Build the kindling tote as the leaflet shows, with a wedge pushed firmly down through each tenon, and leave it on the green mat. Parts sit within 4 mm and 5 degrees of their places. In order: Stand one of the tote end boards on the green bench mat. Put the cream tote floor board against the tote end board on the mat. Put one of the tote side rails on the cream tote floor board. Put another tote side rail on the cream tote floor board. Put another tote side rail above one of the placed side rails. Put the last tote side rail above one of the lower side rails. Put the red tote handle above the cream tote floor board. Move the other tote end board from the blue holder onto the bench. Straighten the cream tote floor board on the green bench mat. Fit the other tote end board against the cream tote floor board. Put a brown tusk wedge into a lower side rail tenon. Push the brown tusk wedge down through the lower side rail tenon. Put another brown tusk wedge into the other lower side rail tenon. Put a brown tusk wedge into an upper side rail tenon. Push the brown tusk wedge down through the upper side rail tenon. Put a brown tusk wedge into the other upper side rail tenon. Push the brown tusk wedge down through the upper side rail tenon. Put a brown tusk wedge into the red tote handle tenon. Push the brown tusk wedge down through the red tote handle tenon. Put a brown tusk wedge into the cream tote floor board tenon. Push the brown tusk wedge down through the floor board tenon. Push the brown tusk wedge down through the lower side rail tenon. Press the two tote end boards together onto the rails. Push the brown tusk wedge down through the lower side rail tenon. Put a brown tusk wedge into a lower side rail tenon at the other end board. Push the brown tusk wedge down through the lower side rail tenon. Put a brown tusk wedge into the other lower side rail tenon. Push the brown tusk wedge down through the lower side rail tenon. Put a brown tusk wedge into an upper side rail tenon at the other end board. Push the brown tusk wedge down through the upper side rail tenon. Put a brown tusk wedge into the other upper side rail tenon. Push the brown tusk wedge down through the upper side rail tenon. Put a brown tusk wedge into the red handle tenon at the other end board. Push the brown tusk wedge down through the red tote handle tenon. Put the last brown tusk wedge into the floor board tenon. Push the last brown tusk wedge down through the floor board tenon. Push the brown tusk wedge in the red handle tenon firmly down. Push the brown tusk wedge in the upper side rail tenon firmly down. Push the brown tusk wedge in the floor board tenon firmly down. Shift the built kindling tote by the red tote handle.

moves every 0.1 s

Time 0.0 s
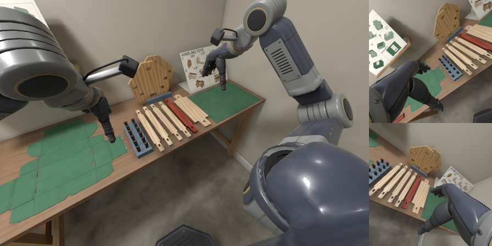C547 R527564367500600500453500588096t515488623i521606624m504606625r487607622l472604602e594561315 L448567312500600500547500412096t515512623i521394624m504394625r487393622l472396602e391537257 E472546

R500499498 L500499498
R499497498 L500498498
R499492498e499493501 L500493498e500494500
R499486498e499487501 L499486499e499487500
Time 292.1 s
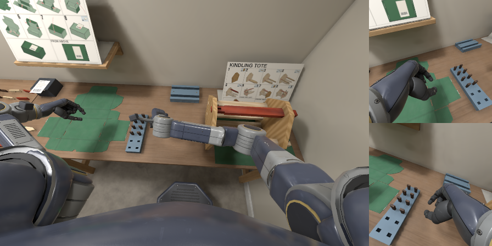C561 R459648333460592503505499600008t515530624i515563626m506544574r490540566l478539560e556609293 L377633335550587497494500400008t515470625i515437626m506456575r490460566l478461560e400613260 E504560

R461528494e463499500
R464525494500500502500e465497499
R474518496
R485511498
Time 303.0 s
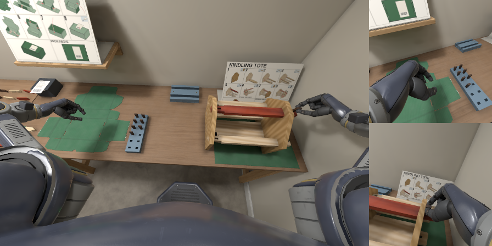C561 R616611328459583538520468592000t515536624i517554626m506545563r490543556l478542551e596617230 L377633335550587497494500400008t515470625i515437626m506456575r490460566l478461560e400613260 E504560

R500501497e495504504
R500501499499500500500e498503506
R500501504493500500500e508496510
R500501509487500500500
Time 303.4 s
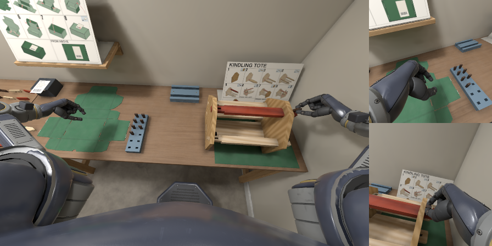C561 R616611329459584535521472594000t515536624i517554626m506545563r490543556l478542551e596617233 L377633335550587497494500400008t515470625i515437626m506456575r490460566l478461560e400613260 E504560

R501501511485501499500
R502503509485501499500
R501505506489501500500
R500506503494500502500
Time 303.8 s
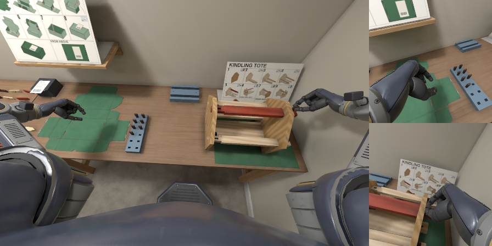C561 R617613332460590516522492597000t515536624i517554626m506545563r490543556l478542551e605610238 L377633335550587497494500400008t515470625i515437626m506456575r490460566l478461560e400613260 E504560

R500507501
R500507500499500501500
R500507500500500501500
R500507500
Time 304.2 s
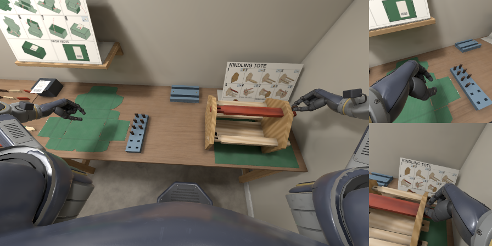C561 R617614333457589515522494597000t517537624i517555626m506545563r490543556l478542551e606609240 L377633335550587497494500400008t515470625i515437626m506456575r490460566l478461560e400613261 E504560

hold
hold
hold
Ri501488495
hold
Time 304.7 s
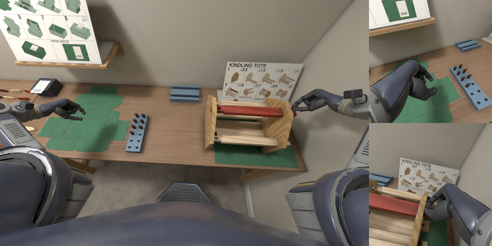C561 R617614333457589515522494597000t518536624i516554626m506545563r490543556l478542551e606609240 L377633336550587497494500400008t515470625i515437626m506456575r490460566l478461560e400613261 E504560

hold
hold
hold
hold
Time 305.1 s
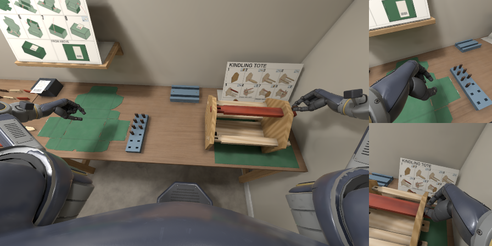C561 R617614333457589515521494597000t518536624i516554626m506545563r490543556l478542551e606609240 L377633335550587497494500400008t515470625i515437626m506456575r490460566l478461560e400613261 E504560

Rt498510497
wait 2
Rt499505499i501493498
Rt500501500i500499500
Rt500499500i500501500
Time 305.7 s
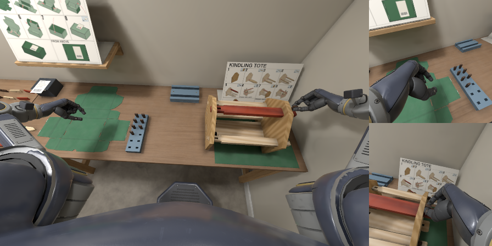C561 R617614333457589515522494597000t518536624i516556626m506545563r490543556l478542551e606609240 L377633335550587497494500400008t515470625i515437626m506456575r490460566l478461560e400613261 E504560

Rt500497500i500502500
Rt499495500i500503499
Ri499503499
Rt498494501
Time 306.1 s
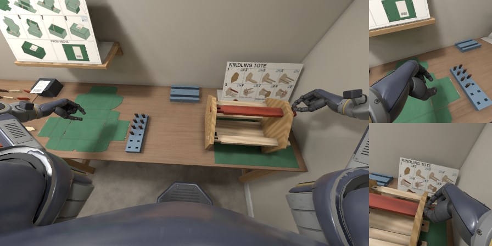C561 R617615333457589515522494597002t520535623i516559625m506545563r490543556l478542551e606609239 L377633335550587497494500400008t515470625i515437626m506456575r490460566l478461560e400613261 E504560

Rt497494501
Rt497493501i500501500
Rt497493502
R498503499t496492502
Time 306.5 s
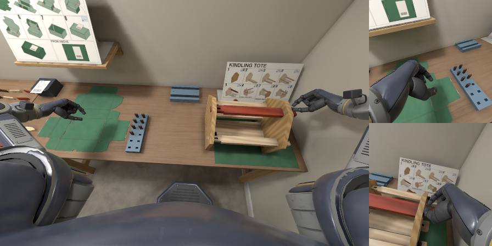C561 R617615333457589515522494597003t519534623i516560625m506545563r490543556l478542551e606609239 L377633335550587497494500400008t515470625i515437626m506456575r490460566l478461560e400613260 E504560

R498500497501497499500
R498495495503494497500t496491502
R498488493506491496500t497491502
R499485490506491496500t500500501i499502500m500500501r500499501l500500501
